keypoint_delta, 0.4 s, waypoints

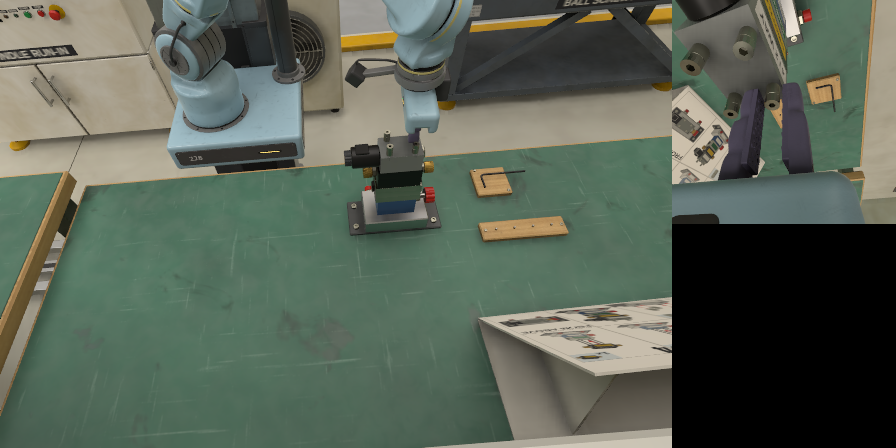R 99 440 480, 1 100 0, 2 0 100, 16. Base. Camera 654, -5 83 56, 100 5 0

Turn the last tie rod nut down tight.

R497500497508499517493499484 B500500500
